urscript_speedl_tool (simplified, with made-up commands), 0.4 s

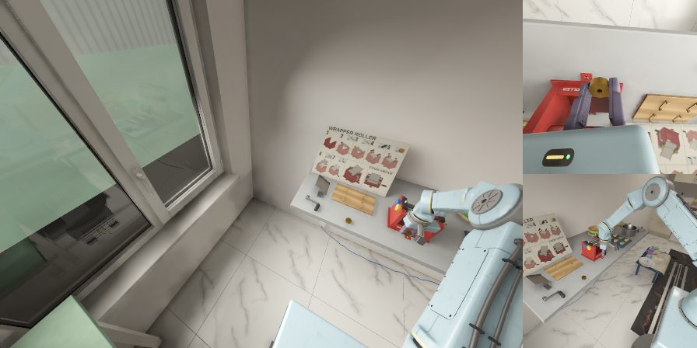R 603 675 379, 0 100 0, -97 0 24, 26. Base. Camera 749, 0 67 74, 100 0 0

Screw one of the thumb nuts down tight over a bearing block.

speedl(in_tool([-0.074, -0.027, -0.174, 0.01, 0.01, -1.54]), a=5)
rq_move(254)
set_base([0.000, 0.000, 0.000])
